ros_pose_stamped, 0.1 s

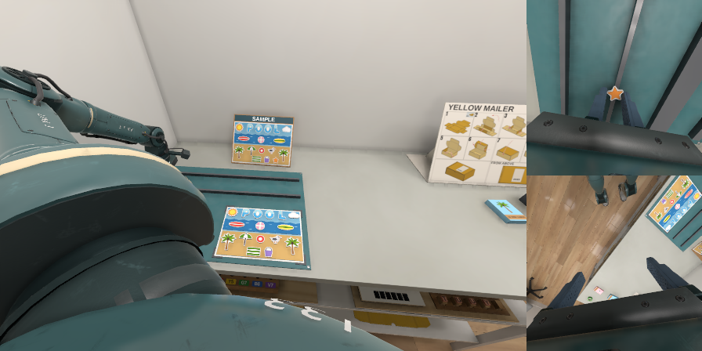R 407 -85 505, 0 0 -100, 0 100 0, 110. L 218 671 26, 0 0 -100, -76 -65 0, 26. Base. Head 45 42. Camera 88 59 548, 53 52 -67, 71 -71 0
right_pose: {position: {x: 0.4074, y: -0.0853, z: 0.5046}, orientation: {x: 0.000, y: 1.000, z: 0.000, w: 0.000}}
right_gripper: {position: 0.1100}
left_pose: {position: {x: 0.2182, y: 0.6708, z: 0.0262}, orientation: {x: 0.908, y: -0.420, z: 0.000, w: 0.002}}
left_gripper: {position: 0.0264}
base: {forward: 0.0000, left: 0.0000, turn_left: 0.000}
head: {pan: 0.785, tilt: 0.735}

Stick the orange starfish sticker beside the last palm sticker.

right_pose: {position: {x: 0.4075, y: -0.0852, z: 0.5046}, orientation: {x: 0.000, y: 1.000, z: 0.000, w: 0.000}}
left_pose: {position: {x: 0.2187, y: 0.6713, z: 0.0268}, orientation: {x: 0.908, y: -0.420, z: 0.001, w: 0.001}}
left_gripper: {position: 0.0228}
